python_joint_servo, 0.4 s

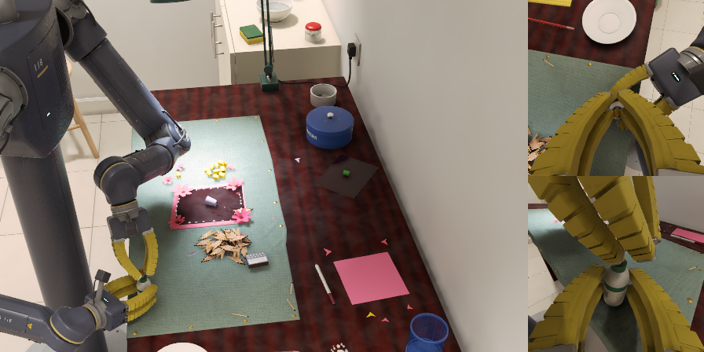R joints -26 13 19 113 -110 84 -108, 338 -237 39, 52 82 -25, 84 -54 0, 33. L joints 38 -5 -82 111 57 -111 -107, 342 -255 102, 28 -45 -85, -85 -52 0, 7. Camera 770 -1362 1324, -10 77 -63, 99 12 -1
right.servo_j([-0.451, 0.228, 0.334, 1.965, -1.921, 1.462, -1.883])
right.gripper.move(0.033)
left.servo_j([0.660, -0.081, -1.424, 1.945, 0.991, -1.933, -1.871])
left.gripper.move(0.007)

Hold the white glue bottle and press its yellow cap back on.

right.gripper.move(0.029)
left.servo_j([0.654, -0.073, -1.434, 1.931, 0.969, -1.903, -1.887])
left.gripper.move(0.000)
